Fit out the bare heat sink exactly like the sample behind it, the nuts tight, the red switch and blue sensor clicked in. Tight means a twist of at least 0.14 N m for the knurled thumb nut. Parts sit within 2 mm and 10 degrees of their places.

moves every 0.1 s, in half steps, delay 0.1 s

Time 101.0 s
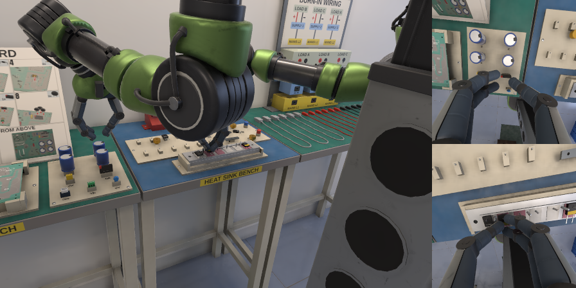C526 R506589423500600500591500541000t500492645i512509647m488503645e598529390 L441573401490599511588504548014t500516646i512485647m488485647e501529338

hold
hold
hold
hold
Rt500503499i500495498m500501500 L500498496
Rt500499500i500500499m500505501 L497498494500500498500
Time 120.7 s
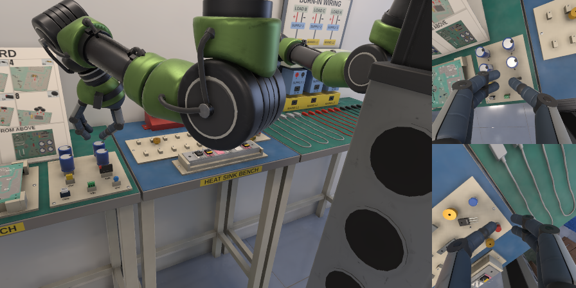C526 R555585481519598499598481498024t500479646i512520647m488520647e596528400 L442573400469591528595531507014t500516646i512485647m488485647e511528330

R631470499500500520500 L558506550492580535500
R631470499500500520500 L558506550492580535500
R631470499500500518500 L558508550488578534500
R631472497500500514500 L558508550483578530500
R627472497499500508500 L558510552479578527500
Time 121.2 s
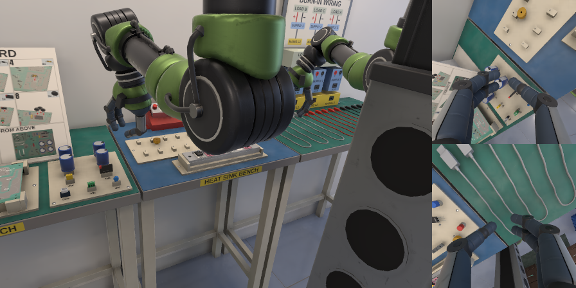C526 R583578481503600500600497497024t500479646i512520647m488520647e600529394 L455574412467585541571551452014t500516646i512485647m488485647e509528326

R609476499 L558508552479578529500
R587480500500500500500 L558508552483578530500
R558486499 L558508548483578530500
R538490498 L556508550481578528500
R520492498 L556510550475580527500
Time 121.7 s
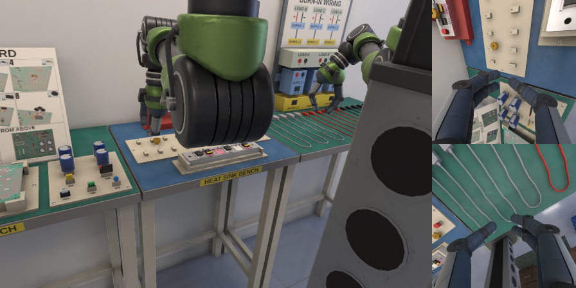C526 R603574481499600500600501497024t500479646i512520647m488520647e601528397 L468577423474584547519552417014t500516646i512485647m488485647e504528330

L556512552471580524500
L556512552468580522500
L557510554466580520500
L557510554464582518500
L557512554462584517500
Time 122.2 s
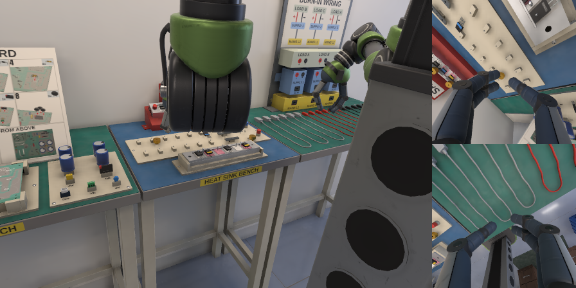C526 R604574481500600500600500497024t500479646i512520647m488520647e601528397 L481579435485591540458530415014t500516646i512485647m488485647e502528343

L556514552461586515500
L556514552461588513500
L557512554461588509500
L557512554462588506500
L557512554466588504500
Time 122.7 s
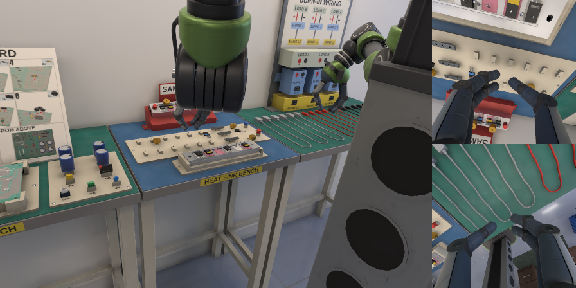C526 R605574481500600500600500497024t500479646i512520647m488520647e601528397 L494583446495598517411503455014t500516646i512485647m488485647e505526360

L556514552470588502500
L556512552478590501500
L556510550488590497500
L556510550494590497500
L556508550498588496500
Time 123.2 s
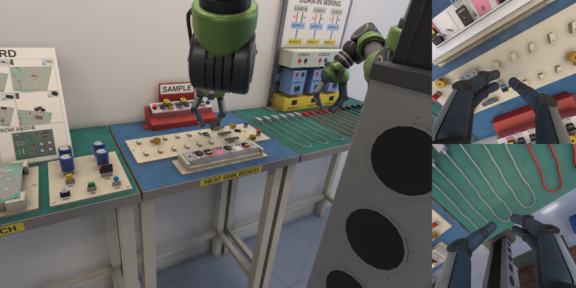C526 R605574481500600500600500497024t500479646i512520647m488520647e601528397 L506586458499600500402499520014t500516646i512485647m488485647e509523369

L558510550500588498500
L558508550502588498500
L558510550502590498500
L556510550502588498500
L556510550502588498500
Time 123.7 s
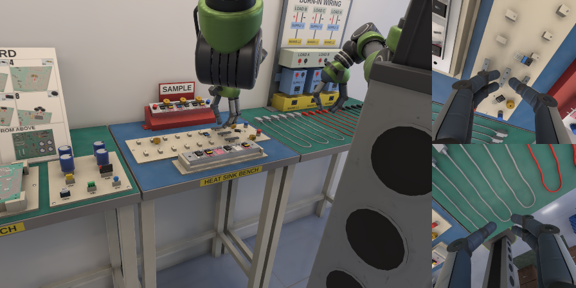C526 R605574481500600500600500497024t500479646i512520647m488520647e601528397 L519588469499600499436501577014t500516646i512485647m488485647e511521373

L554508548504584498500
L550506544504576498500
L543506539504566498500
L534506530502554498500
L525508521502542498500
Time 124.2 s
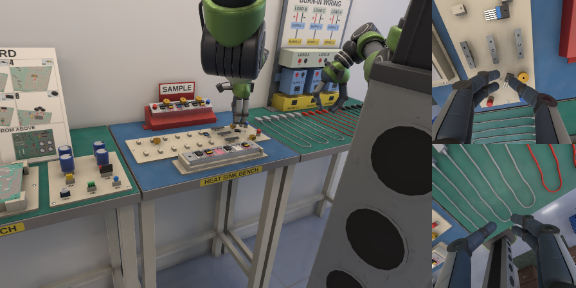C526 R605574481500600500600500497024t500479646i512520647m488520647e601528397 L530590479499600500489500599014t500516646i512485647m488485647e513518380

L513510511502526498500
L506512503
L502512500
L500508498500500498500
L500504498
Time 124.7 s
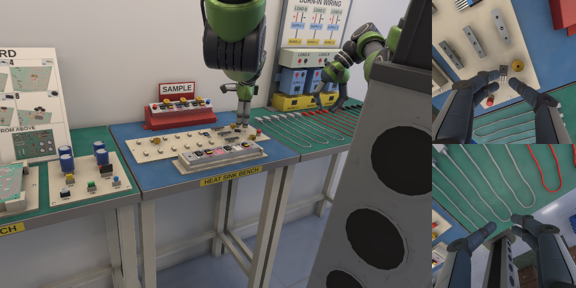C526 R605574481500600500600500497024t500479646i512520647m488520647e601528397 L533593481500600500505500600014t500516646i512485647m488485647e513517382

hold
hold
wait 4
R498498496 L496498496
L495498495
hold
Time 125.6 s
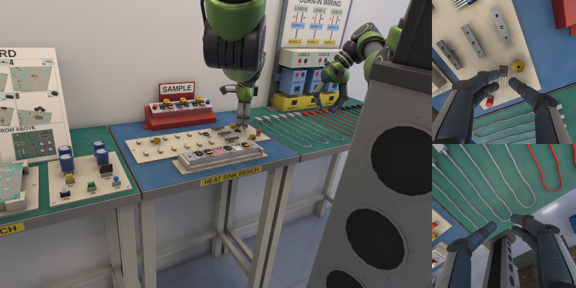C526 R604574481500600500600500497024t500479646i512520647m488520647e601528397 L533593481500600500505500600014t500516646i512485647m488485647e513517382

R498498496
hold
hold
L498504496
L498508496
L495512495
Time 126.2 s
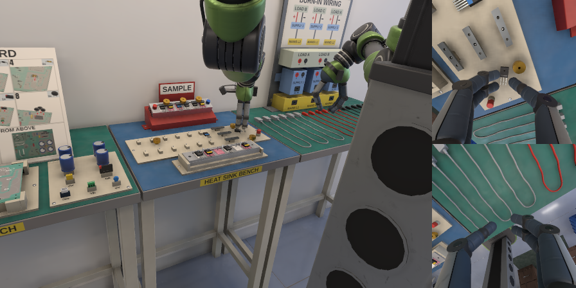C526 R604574481500600500600500497024t500479646i512520647m488520647e601528397 L532594481500600500505500600014t500516646i512485647m488485647e513517382

L498512496
L498512496
L500508498
hold
hold
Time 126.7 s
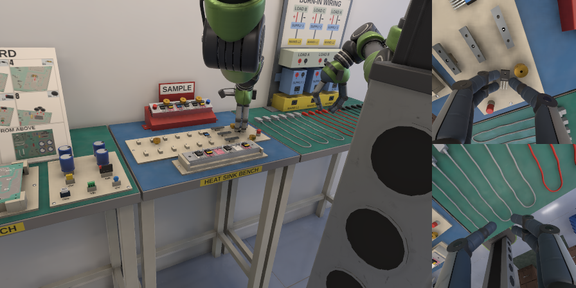C526 R604574480500600500600500497024t500479646i512520647m488520647e601528397 L532597481500600500505500600014t500516646i512485647m488485647e513517382

hold
Lt500496500i500505500m500504500
Lt500495500i500506500m500505500
Lt500495500
Lt500495500i500506500m500505500
Lt500495500i500506500m500505500
